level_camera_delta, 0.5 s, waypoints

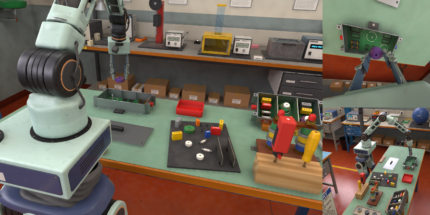R -192 388 1112, -5 98 17, -98 -2 -22, 45. Base. Camera 555, 1 45 89, 100 -3 0

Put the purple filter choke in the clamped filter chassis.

R452550548503484501489 B500500500
